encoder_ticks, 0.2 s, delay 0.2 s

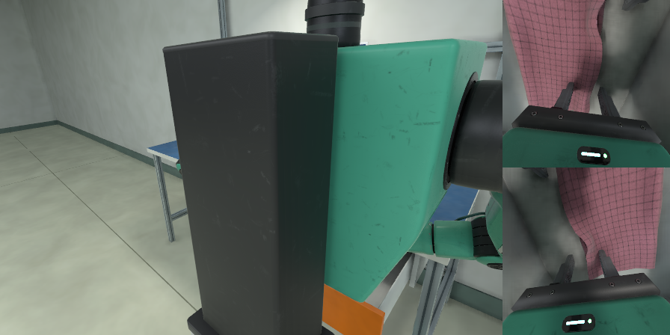R joints 47 1 -106 89 43 -78 11, 320 117 658, 3 0 -100, 100 -1 3, 49. L joints 24 55 -79 116 34 -68 -21, 320 255 659, 3 0 -100, -100 0 -3, 48. Torso joints 681. Base. Camera -323 -200 1332, 67 66 -36, 69 -72 -5
2580,2061,842,3065,2543,1165,2172,49,2322,2669,1149,3364,2434,1271,1808,48,681,0,0,2048

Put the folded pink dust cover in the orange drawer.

2577,2061,840,3069,2540,1162,2177,56,2318,2671,1148,3369,2430,1271,1811,56,681,0,0,2048
